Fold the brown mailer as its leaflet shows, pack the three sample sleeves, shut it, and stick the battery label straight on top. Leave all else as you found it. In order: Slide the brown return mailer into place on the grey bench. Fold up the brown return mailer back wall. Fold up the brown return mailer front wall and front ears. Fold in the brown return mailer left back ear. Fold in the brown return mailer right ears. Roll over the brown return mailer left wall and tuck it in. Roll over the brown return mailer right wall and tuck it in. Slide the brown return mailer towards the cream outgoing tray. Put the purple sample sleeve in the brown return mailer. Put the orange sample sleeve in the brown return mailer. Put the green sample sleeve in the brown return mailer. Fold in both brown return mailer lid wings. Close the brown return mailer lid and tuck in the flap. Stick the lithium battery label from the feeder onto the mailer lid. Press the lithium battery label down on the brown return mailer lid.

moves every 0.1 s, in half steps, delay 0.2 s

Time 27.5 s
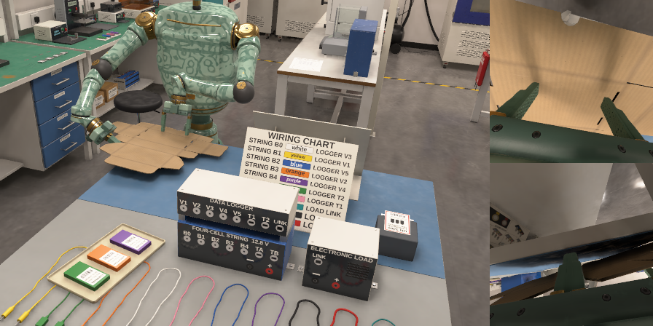C528 R387720686579558478527500596000e350662765 L434716722490592461596499474101e505663715

L474512478466500510500
L484520488469500510500
L494528497473500508500
L499530501485500505500
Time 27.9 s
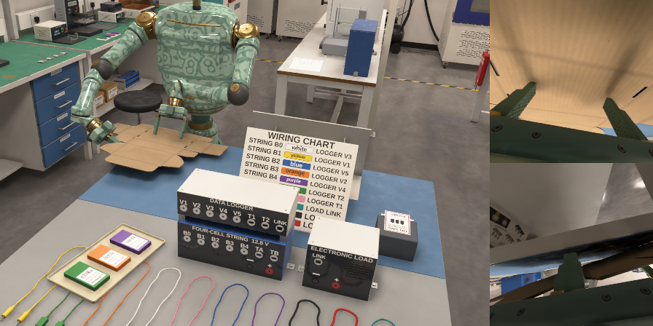C528 R387720686579558478527500596000e350662765 L428719717484579440597500474109e501667718

R503496503501500499500 L500530503493502502500
R510484512500500494500
R518470525498498490500 L502518504
R520458535495498482500e468518546
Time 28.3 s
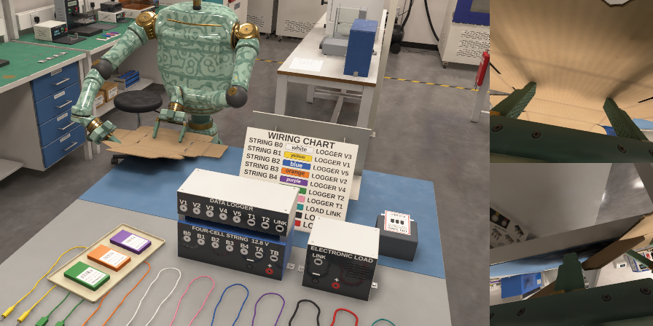C528 R388719687579557478527500596000e349662766 L428722717482572433597499474109e500670721

R520456537493498475500e476528552
R520462543495498476500e478526553 Le498494496
R520468549496498480500e479524557
R519480556497498486500e482526560
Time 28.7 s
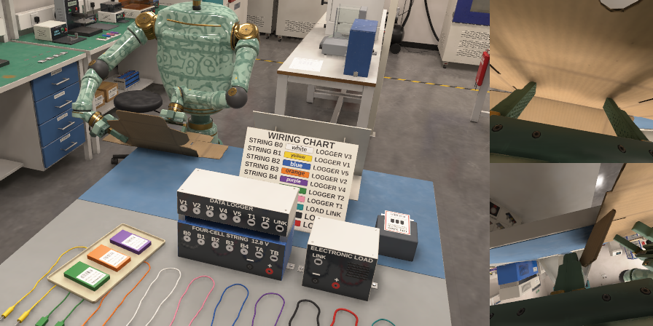C528 R390711694587544476527500596000e343666777 L428722717482572433597499474109e500670720

R518498557
R516518556500500500500
R513528548502498504500
R503512514501498501500
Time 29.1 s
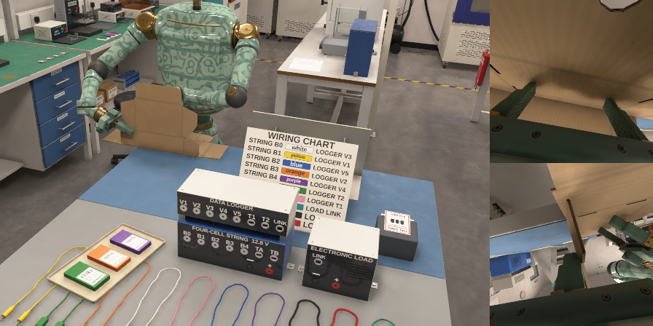C528 R394711707589539475527500596000e339670789 L428722717482572433597499474109e500670720

R492488476500498497500
R487486452500500500500
R484498447502500504500
R481522444503500511500
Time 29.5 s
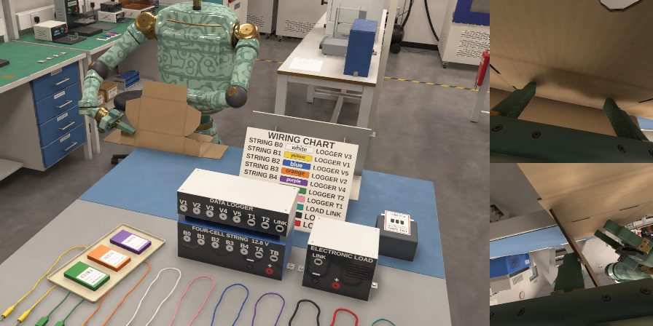C528 R393710703589539476527500596000e340670786 L428722717482572433596499474109e500670720

R481538444503500517500
R487528464503500514500
hold
R497502497
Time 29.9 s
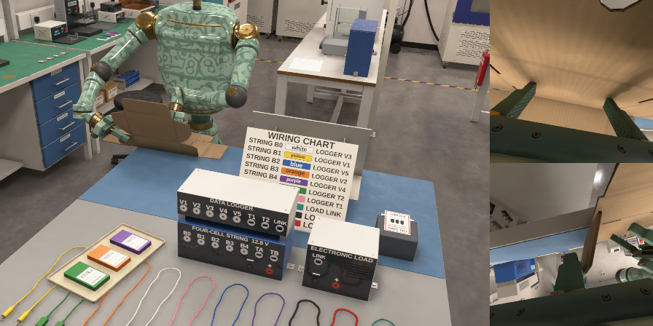C528 R390715693586546477526500597000e346669775 L428722717482572433596499474109e500670720

hold
hold
hold
R500500500
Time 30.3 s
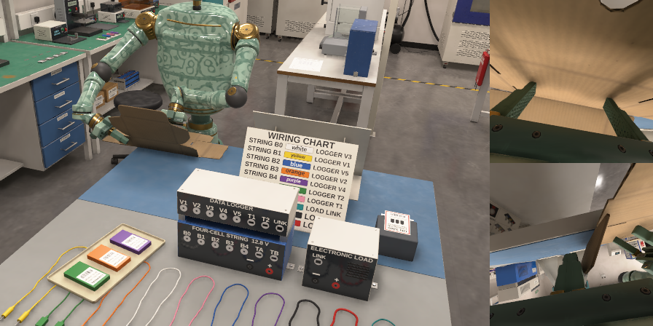C528 R390715693585547477526500597000e346668774 L428722717482572433596499474109e500670720

R489506509502500504500 L501514501513500498500
R468516522503500511500 L501516501527500495500
R459518535503502514500 L501516501538500492500
R466508542503508511500e454488553 L501516501539500490500e506474481
R485494549503516508500 L501516501539500490500e504476484
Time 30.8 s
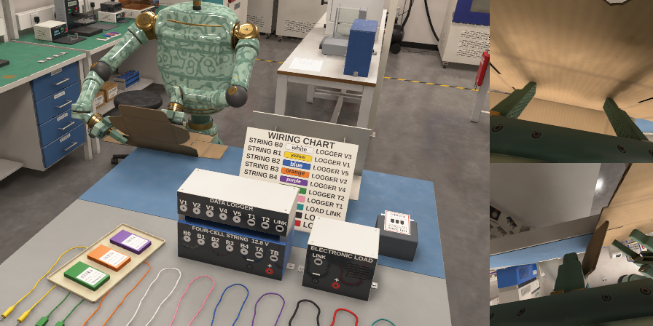C528 R384718697582553477527500596000e343668778 L428723717485581444596499474109e501667718

R505482551502526504500 L501516501539498490500e504482487
R524478547501532501500 L501516501539498490500e503486491
R540480542501534499500 L501516501538498492500
R555486532501532499500 L501516501536498490500
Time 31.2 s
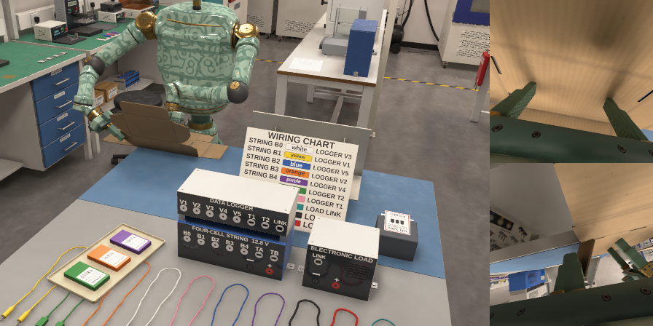C528 R383716706575557467541500591000e332665795 L428723717491593464596499473109e501662715

R563494517501530499500 L501516501536498490500
R565502500499526499500 L501514501538498492500
R563508485499520499500 L501514501536498490500
R554518471500514500500 L501512501535498492500
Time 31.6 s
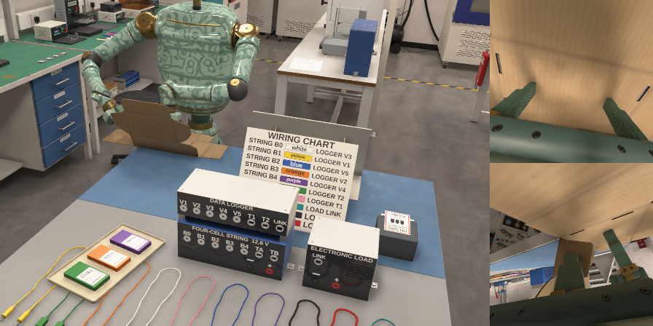C528 R395714711565558450561500579000e329663801 L428724717498600491596499473109e499659714

R544526459500508500500 L503510500535498492500
R526514483 L503510500528498493500
R506482535 L501510501514498497500
R493460578
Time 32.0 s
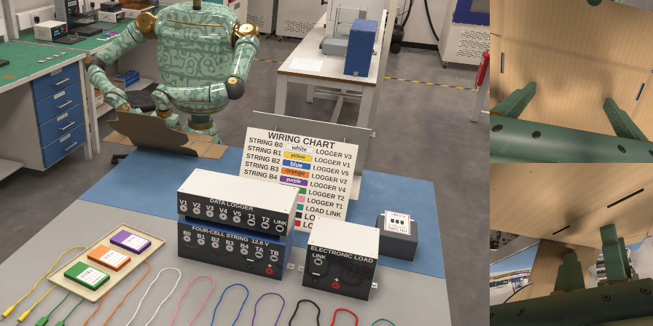C528 R405718705560557444568500573000e335669795 L428724717505598517596500473109e495658714

R491458592
R494468595501500499500
R497478598
R502486598
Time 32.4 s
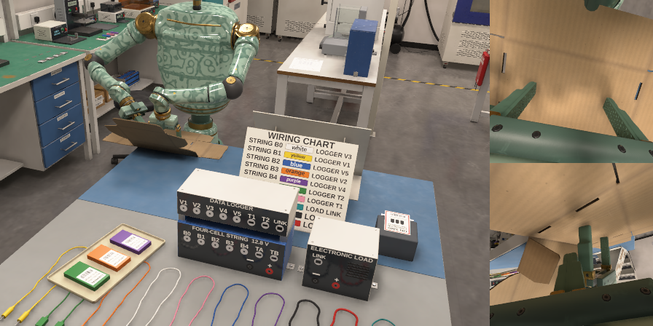C528 R404710721559558444568500573000e328664810 L428724717506598519596500473109e495658714

R512496596
R523508593
R532518589
R540528578
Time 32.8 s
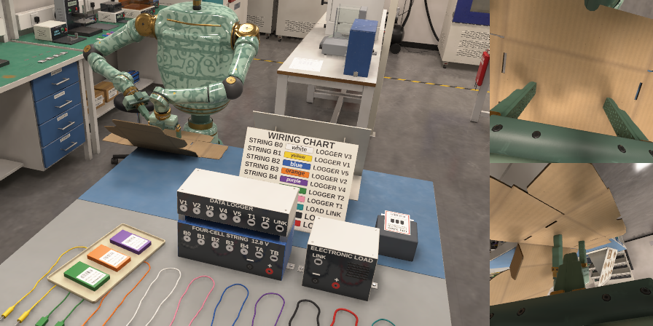C528 R405708741560558444568500573000e325659825 L428724717506598519596500473109e495658714

R543538565500500500500
R541550547
R534558526
R523564502
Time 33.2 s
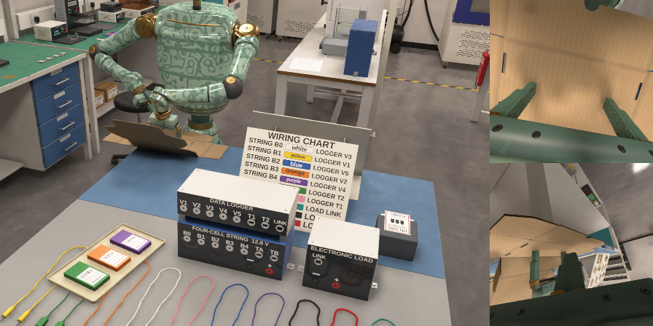C528 R414715757560558444568500573000e332665836 L428724717506598519596500473109e495658714

R509566484
R501538476
R496488477
R494452478
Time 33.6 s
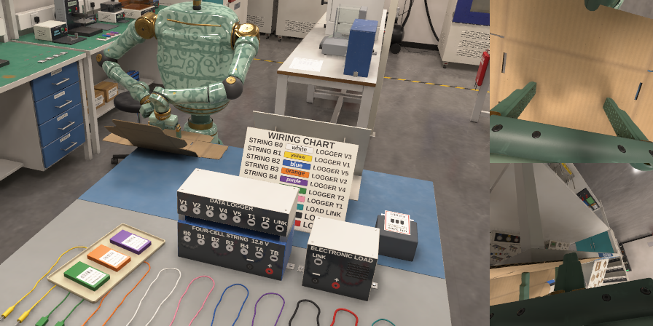C528 R418729757560557444568500573000e337672834 L428724717506598519596499473109e495658714

R490438469
R488438457 L503512503
R487442447
R485454437
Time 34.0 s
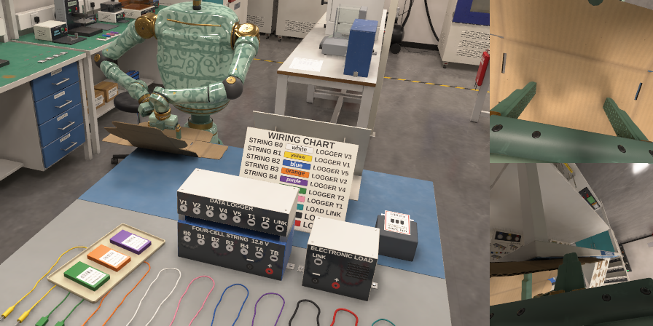C528 R417719753560558445568499573000e333669830 L427724716505598519597499474109e495658714

R483472430
R482496429
R482520431
hold
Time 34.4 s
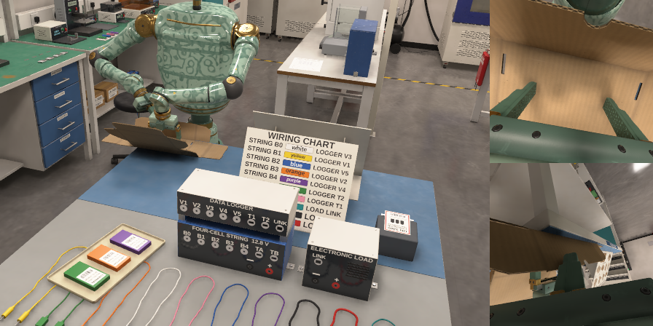C528 R414711740560558445568500573000e330668819 L427724716505598519597499474109e495658714

R497496509
R500484544
R496488554
R485502552
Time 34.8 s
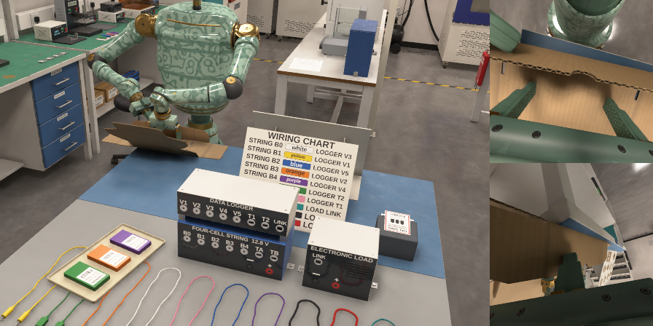C528 R412712738560558444568500573000e330667819 L427724716505598519597500474109e495658714

R476514546
R469522539
R463524531
R467520521
